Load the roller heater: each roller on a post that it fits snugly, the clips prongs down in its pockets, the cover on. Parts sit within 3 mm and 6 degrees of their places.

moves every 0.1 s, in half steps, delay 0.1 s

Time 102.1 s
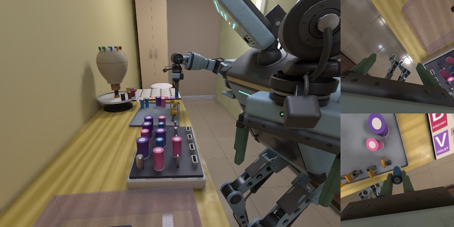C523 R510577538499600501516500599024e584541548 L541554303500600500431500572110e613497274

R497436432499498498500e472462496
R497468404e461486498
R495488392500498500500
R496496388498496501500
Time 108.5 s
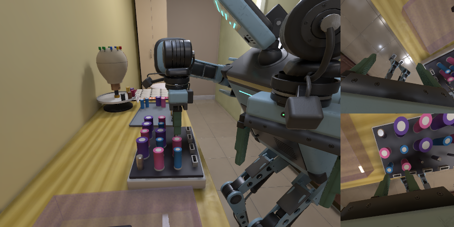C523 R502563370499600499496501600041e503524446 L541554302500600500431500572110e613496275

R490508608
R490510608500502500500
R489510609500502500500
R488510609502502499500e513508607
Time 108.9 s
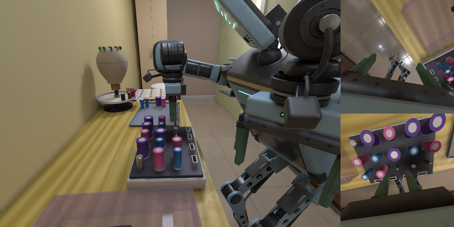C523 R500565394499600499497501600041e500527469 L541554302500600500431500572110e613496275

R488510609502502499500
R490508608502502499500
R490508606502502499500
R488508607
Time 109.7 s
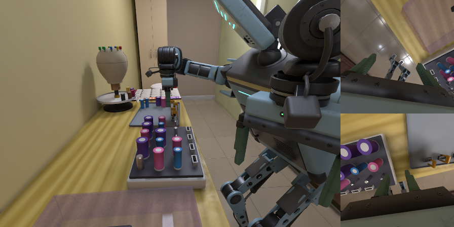C523 R495569442499600500500500600041e515534514 L541554303500600500431500572110e613496275

R488510607502502499500
R488508607
R489508609500502500500
R489508609500502500500
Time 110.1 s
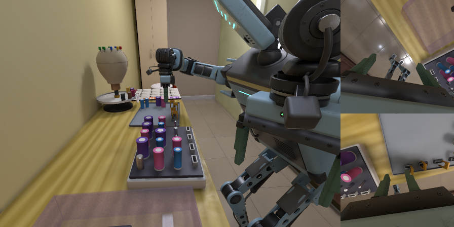C523 R493571466499600500502500600041e530538530 L541554303500600500431500572110e613496275

R488510607502502499500
R490510606502502499500
R488508607
R488508607500504500500
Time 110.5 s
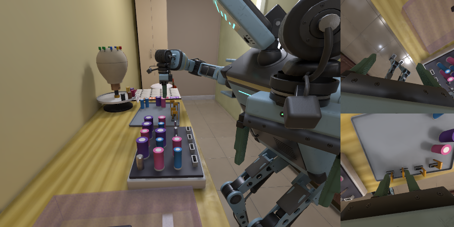C523 R490573490500600500503500600041e545541540 L541554303500600500431500572110e613496275

R488508607
R488512607
R489520604503502501500
R490532593
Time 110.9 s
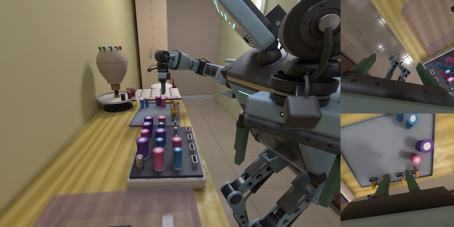C523 R488575514500600499505501600041e555542544 L541554303500600500431500572110e613496275

R493542563
R497546530e512510505 Le500500500
R499532511
R498514501
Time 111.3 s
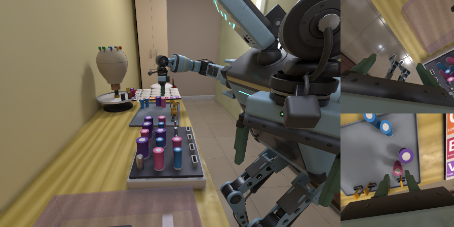C523 R487584529500600500506500600041e560543546 L541554303500600500431500572110e613496275

hold
hold
hold
hold
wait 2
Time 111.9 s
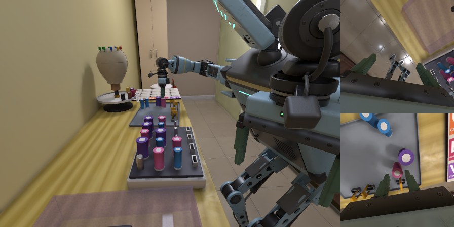C523 R486586529499600501506499600041e561544546 L541554303500600500431500572110e613496275

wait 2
R500514500
R498528501
R499534503
R501532502
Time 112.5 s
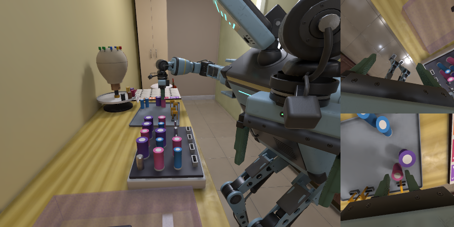C523 R486590529499600501506499600041e561544546 L541554303500600500431500572110e613496275

R500524500
R500514500
R500506500
R500502500
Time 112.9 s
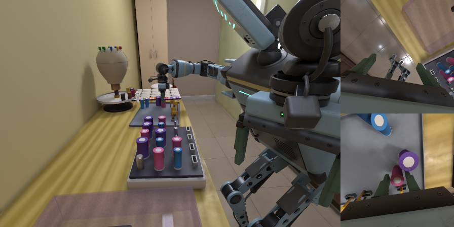C523 R486594529499600501506499600041e561544546 L541554303500600500431500572110e613496275

R500500500500500500487
hold
hold
hold
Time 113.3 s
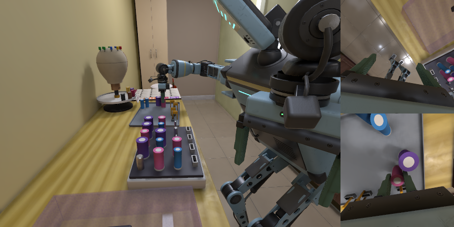C523 R486594529499600501506499600031e561544546 L541554303500600500431500572110e613496275

R500496500
R500474500500500500496
R500448500
R500422500
R499402498
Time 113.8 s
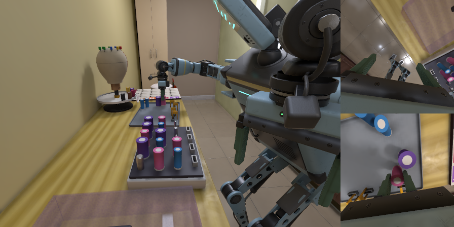C523 R486588529499600501506500600031e561544546 L541554303500600500431500572110e613496275

R500396487
R503408476
R505440471
R505474471
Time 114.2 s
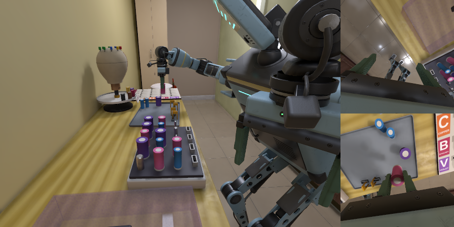C523 R486567526499600500506500600031e556542544 L541554303500600500431500572110e613496275

R504490472
R504494472500498500500
R504494472
R504492472
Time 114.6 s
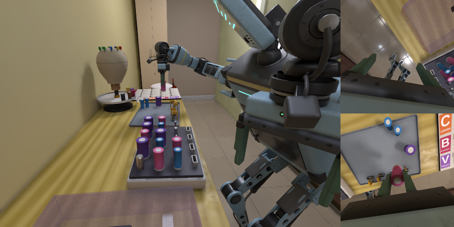C523 R487563520499600501505499600031e553541543 L541554303500600500431500572110e613496275

R504492467
R510494438498498501500e483492493
R514498407e475484489 Le501496502
R515500395499498498500e469480483
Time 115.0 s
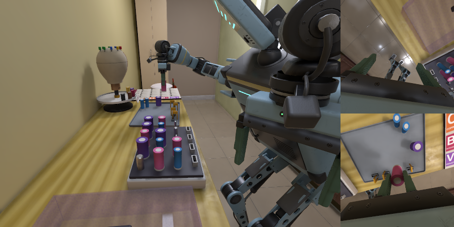C523 R489561511499600500505500600031e551540542 L541554303500600500431500572110e613496275

R517498383499496498500
R517498388500496500500
R516502392
R515502395498498501500
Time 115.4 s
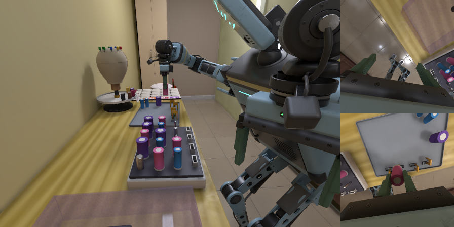C523 R492561487499600501502499600031e542536538 L541554302500600500431500572110e613496275

R515500395497496499500e444472457
R516500392e442470451
R516500392500498500500e440470444
R515500395500496500500e439472433
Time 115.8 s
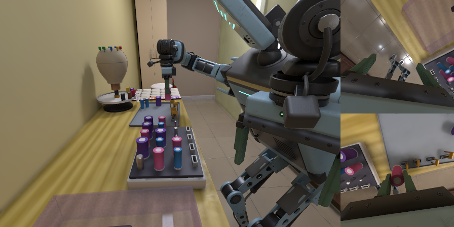C523 R495561463499600500500500600031e529530528 L541554303500600500431500572110e613496275

R515500395e445470432
R515500395498498501500
R515500395498498501500
R515500395498496501500
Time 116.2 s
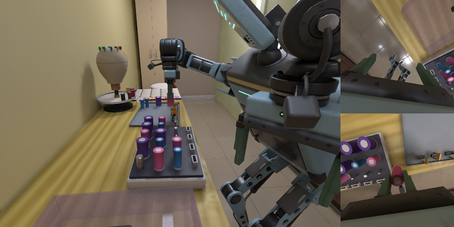C523 R499561439499600500498499600031e516523512 L541554303500600500431500572110e613496275

R515500395e459478406
R515506395e466480406
R513514403500498500500e474484412
R510530434
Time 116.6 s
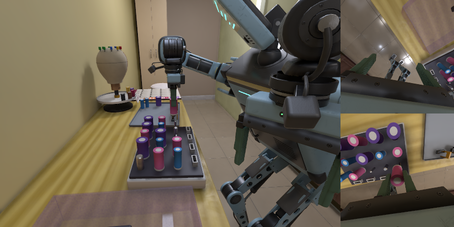C523 R502562416499600500497500600031e507519492 L541554303500600500431500572110e613496275

R506538467
R501528489
R499512498
R500504500
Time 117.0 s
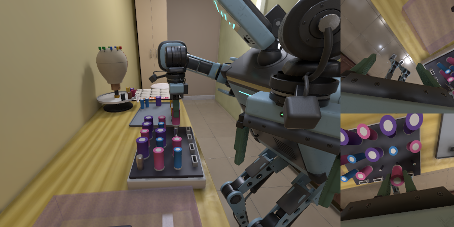C523 R503568406499600500496500600031e504520482 L541554303500600500431500572110e613496275

hold
hold
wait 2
R498506501
R498512501
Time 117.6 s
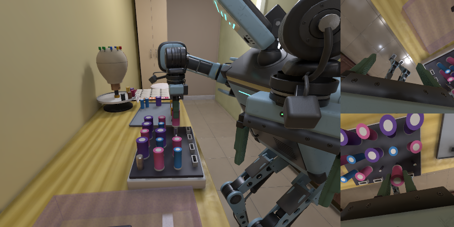C523 R503569406499600500496500600031e504520482 L541554303500600500431500572110e613496275

R500516500
R500520500
R500528500
R500534500
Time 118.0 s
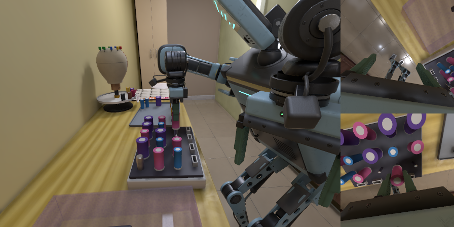C523 R503572406499600500496500600031e503522483 L541554303500600500431500572110e613496275

R500540500
R500542500
R500540500
R500536500
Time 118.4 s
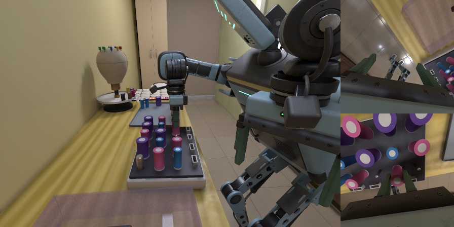C523 R503580406499600500496500600031e502526483 L541554303500600500431500572110e613496275

R500524500
hold
hold
R500510500
R500506500500500500510
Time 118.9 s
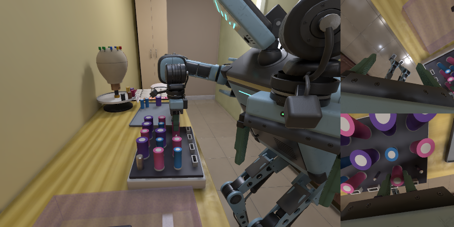C523 R503583406499600500496500600031e502528483 L541554303500600500431500572110e613496275

R500504500500500500509
Re501496502
Le499506496
R500496500
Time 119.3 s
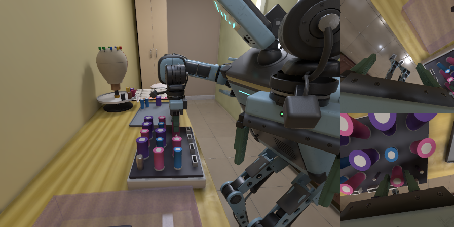C523 R503583406499600500496500600040e502528483 L541554303500600500431500572110e613496275

R500474500
R498446501
R499422504e511458503
R498410513500500500510e516452512
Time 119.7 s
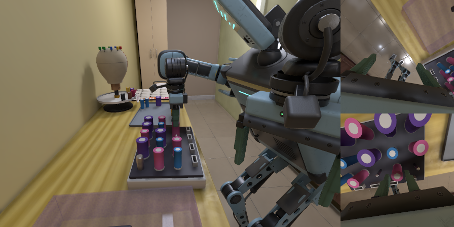C523 R503575406499600500496500600040e502525483 L541554303500600500431500572110e613497274

R491436549e520474544
R484472587501502502500e526500580
R479496605500504506500e533514597
R478508608501504508500e539520597
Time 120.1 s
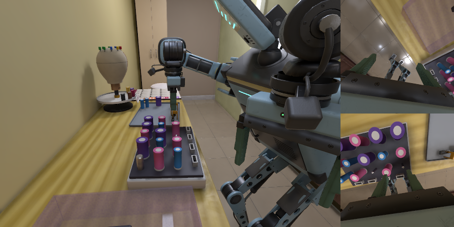C523 R500564419497600500497500600050e507519493 L541554303500600500431500572110e613497274

R477512606501504508500e545526595
R477512606501506508500e552528590
R479512605503506510500e556528583
R479510605503506510500e560530577
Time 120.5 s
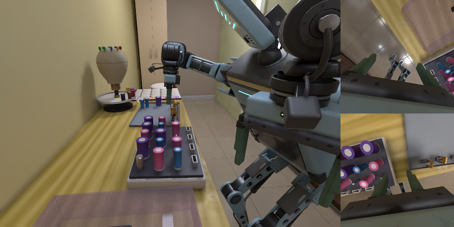C523 R495566443491600500501500600050e517525514 L541554303500600500431500572110e613497274

R477510606501506510500e565534572
R477512606501504508500e570536568
R477512606501504508500e571534559
R477510606501506510500e573532552
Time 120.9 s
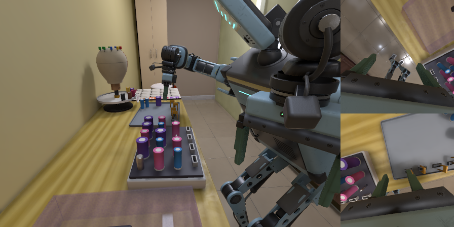C523 R491569467484599501504500600050e532532531 L541554303500600500431500572110e613497274

R477510606503506510500
R479510605503506510500
R479510605501506510500
R477510606501506508500
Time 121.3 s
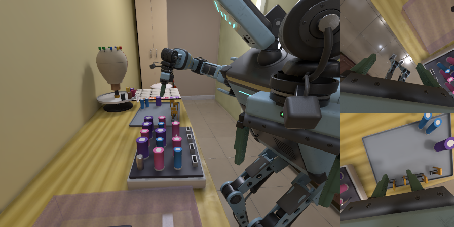C523 R486571491477597503509499600050e548539541 L541554303500600500431500572110e613497274

R477510606501504508500
R477510606501504510500
R477510606501506510500
R479512605501506510500e536520507 Le502500499
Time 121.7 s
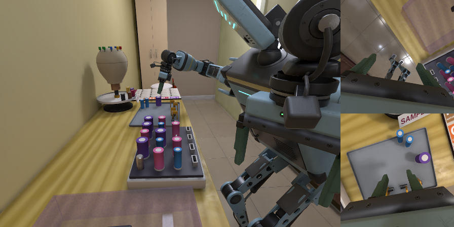C523 R481573514470595504512500599050e561544546 L541554303500600500431500572110e613497274

R478522602502504508500
R479532593502504506500
R488542562
R495544531
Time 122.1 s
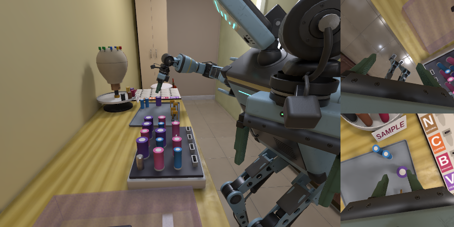C523 R477579536466594506516500599050e568547547 L541554303500600500431500572110e613497274

R497532509
R498514501
hold
hold
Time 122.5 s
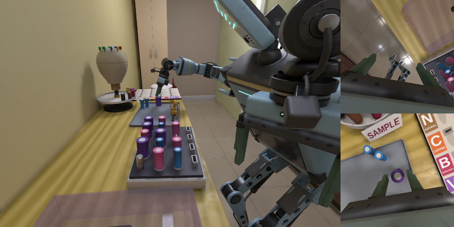C523 R476585538466594506516500599050e569548547 L541554303500600500431500572110e613497274

hold
R502514499
R502530499
R500536500
R499536498
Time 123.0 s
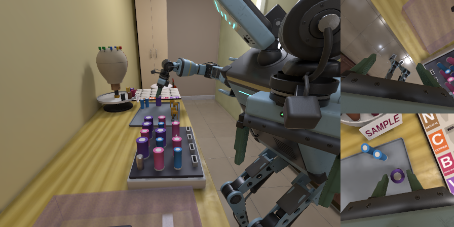C523 R476588538466594506516500599050e570548547 L541554303500600500431500572110e613497274

R499528498e504508499
R500516500
R500506500
hold
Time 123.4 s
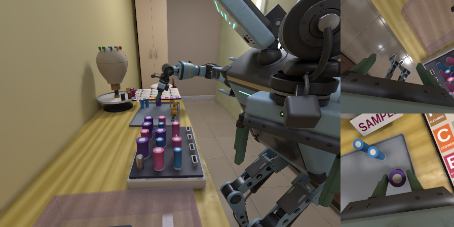C523 R476594538466594506516500599050e571549547 L541554303500600500431500572110e613496274

hold
R500500500498500501486
hold
hold
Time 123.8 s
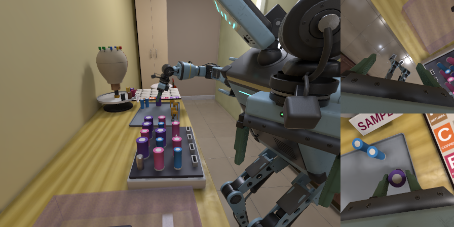C523 R476594538466594505516500599040e571549547 L541554303500600500431500572110e613496274

hold
R500494500
R500472500
R500446500
R500420500
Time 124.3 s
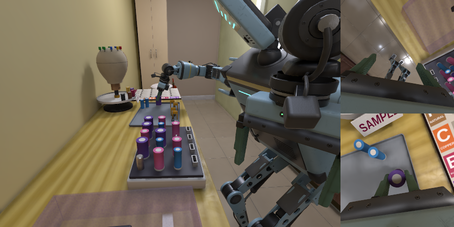C523 R476592538466594505516500599039e571549547 L541554303500600500431500572110e613497274

R499400498502500499500
R499394484
R499404463
R500434433
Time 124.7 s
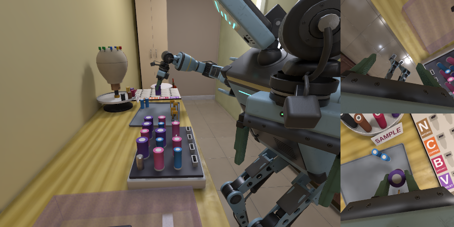C523 R476571536466594506516500599039e566546547 L541554303500600500431500572110e613496274

R499464406
R498486394
R496496390
R498500389
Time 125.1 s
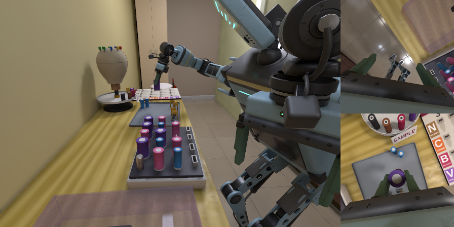C523 R476561518466594506516499599039e558542545 L541554303500600500431500572110e613496274

R498502389
R498502389e443476474 Le500502500
R499500391e442468468
R499496391e435472462
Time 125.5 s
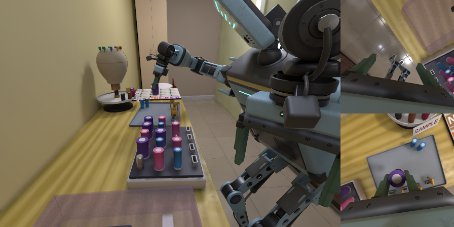C523 R476562493466594506516499599039e545538540 L541554303500600500431500572110e613497274

R500500389e430474453
R498502389e430474447
R497500392e432472440
R499500391e434470433
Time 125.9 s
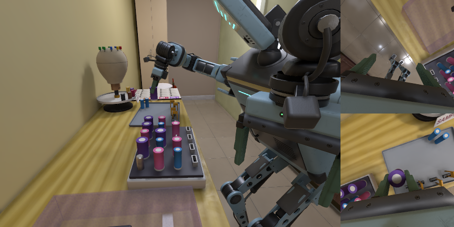C523 R475561468466594506516500599039e530532529 L541554303500600500431500572110e613497274

R498500389e436472426
R498500389e440472418
R498500389
R498498389
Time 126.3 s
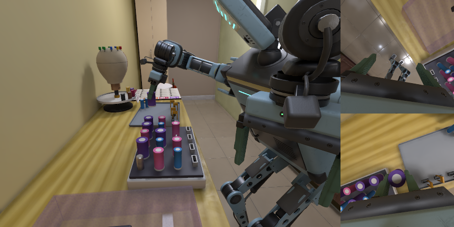C523 R475561444466594506516500599039e516525512 L541554303500600500431500572110e613497274

R497500392
R497500392
R498500389
R498500389e480482397
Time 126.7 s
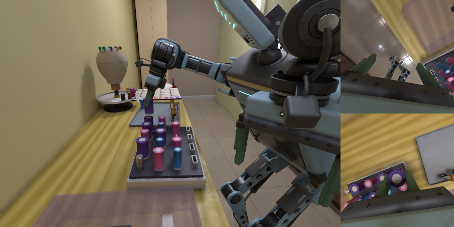C523 R474561419466594506516500599039e506522491 L541554303500600500431500572110e613497274

R499500391
R498498389
R498500389
R498500389
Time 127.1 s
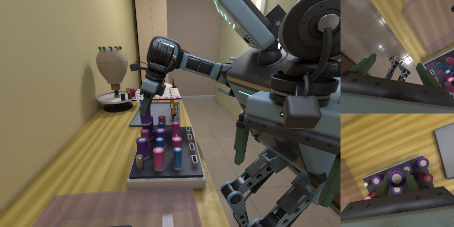C523 R474561395466594506516499599039e502519467 L541554303500600500431500572110e613497275

R497500392
R497506392
R499514398
R498528429
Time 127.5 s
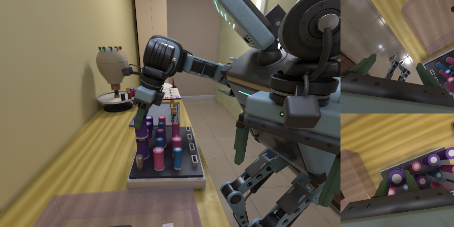C523 R473562370466594506516500599039e505520442 L541554303500600500431500572110e613497275

R498538461
R496528487
R497514499
R498504501
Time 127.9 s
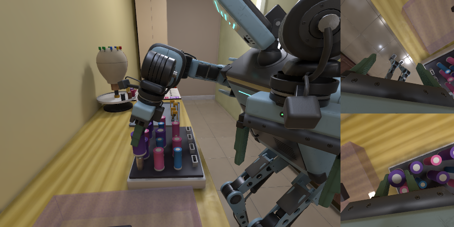C523 R473568359465594506516500599039e508524431 L541554303500600500431500572110e613497274

hold
hold
hold
R500506500
R500512500
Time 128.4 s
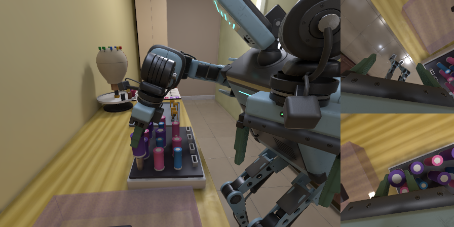C523 R473569359465594506516500599039e508524431 L541554303500600500431500572110e613497274

R500516500497500499500
R500520500
R500528500
R500534500
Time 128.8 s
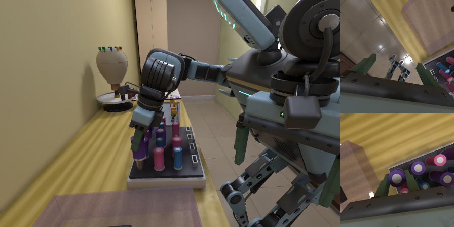C523 R473572359466594505516501599039e507526432 L541554303500600500431500572110e613497274

R499540498
R500542500
R500542500
R500536500
